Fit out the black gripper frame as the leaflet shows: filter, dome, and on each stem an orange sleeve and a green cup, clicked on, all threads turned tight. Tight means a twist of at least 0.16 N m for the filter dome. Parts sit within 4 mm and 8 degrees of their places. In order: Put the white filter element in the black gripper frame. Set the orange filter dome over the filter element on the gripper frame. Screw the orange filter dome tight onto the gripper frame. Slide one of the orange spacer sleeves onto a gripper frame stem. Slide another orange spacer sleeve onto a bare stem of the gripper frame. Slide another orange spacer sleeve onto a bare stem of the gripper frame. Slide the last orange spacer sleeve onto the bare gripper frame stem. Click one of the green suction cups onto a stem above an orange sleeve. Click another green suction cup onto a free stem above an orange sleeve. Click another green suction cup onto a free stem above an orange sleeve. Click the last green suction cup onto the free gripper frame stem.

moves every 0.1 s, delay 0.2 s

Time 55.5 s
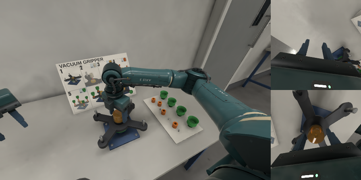C537 R484594325500600501580501440068e558550329 L408574294500600501559499581044e375530227

R509472506499499499500e508475502
R518470514499498499474e516472501
R529476523500497500500
R539486530500497500500
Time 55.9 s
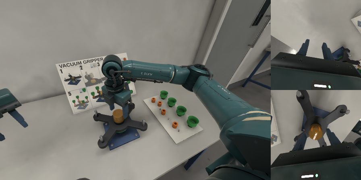C537 R485587326500600500580500440068e559545330 L408574294500600501559499581044e375530227

R544493534500497500500
R545499534500497500500
R544503534
R543506534500498500500
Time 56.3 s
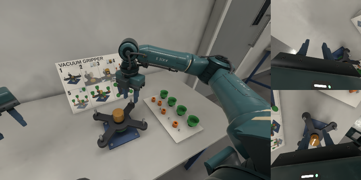C537 R501577338500600500583500444042e573539328 L408572294500600501559499581044e375529227

R543510534500497500500
R543514533500497499500
R542518532500497499500e522501488
R539522531501497500500
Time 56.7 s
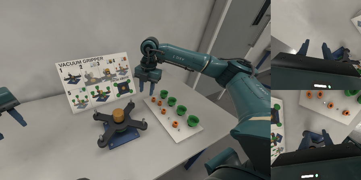C537 R520579352499600500585500447042e587540323 L408572294500600501559499581044e375529227

R537528528501497500500
R531533524500497500500
R521534517500497500500
R512531509
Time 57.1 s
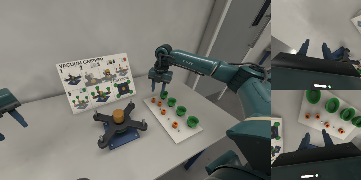C537 R537590365500600500587500451042e595543318 L408574294500600501559499581044e374530227

R505524503501498500500
R501515501
R500507500
R500502500
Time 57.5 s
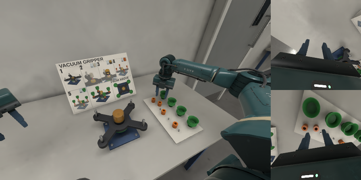C537 R544603370500600500589500454042e596547317 L408574294500600501559499581044e374530227

hold
hold
R500507498
R500514497
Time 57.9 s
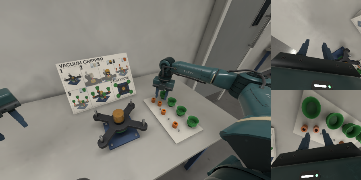C537 R544604370500600500589500455042e596547317 L408573294500600501559499581044e374530227

R501521497
R500524499
R500521499
R500514500500500500476
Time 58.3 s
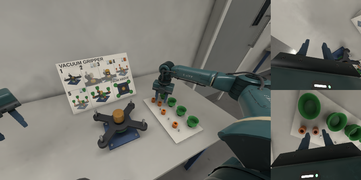C537 R544611369500600500589500455042e596549316 L408573294500600501559499581044e374530227

R500508500
R499504500
hold
hold
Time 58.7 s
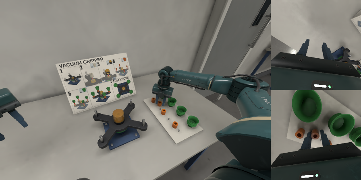C537 R544617369500600500589500455026e596551316 L408573294500600501559499581044e375530227

hold
R500500500500500500492
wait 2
R500492500
R499482500
R491473497
R482469492
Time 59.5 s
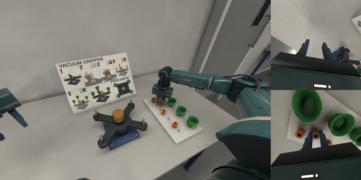C537 R544616368500600500589500455023e596551316 L408574294500600501559499581044e374530227

R473466489
R467465486
R463467485
R462469484e478489513
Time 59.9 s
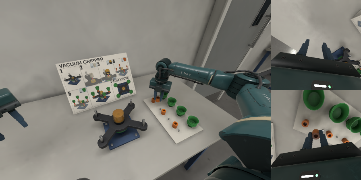C537 R537603366500600500589500454023e594548318 L408573294500600501559499581044e374530227

R461471484
R460472483
R459473483
R459475483
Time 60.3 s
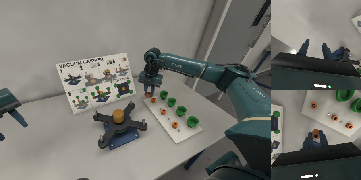C537 R523591360500600500589500454023e585544323 L408574294500600501559499581044e375530227

R463480484
R468486486
R478496491
R487504495
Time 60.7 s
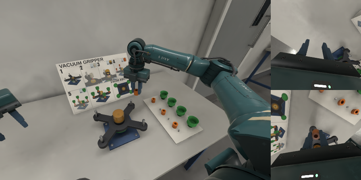C537 R504579352500600500589500454023e572541328 L408574294500600501559500581044e375530227

R495507498500500500500
R499505500
hold
hold
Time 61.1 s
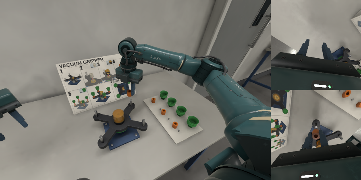C537 R497579350500600500589500454023e567541329 L408574294500600501559499581044e374530227

hold
R502503501
R504507502
R504513502
R502517501
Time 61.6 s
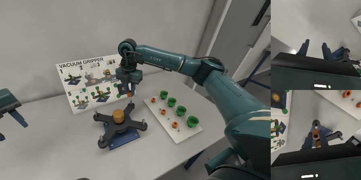C537 R497580350500600500589500454023e567541329 L408574294500600501559499581044e375530227

R501517500
R500515500
R500514500
R500514500
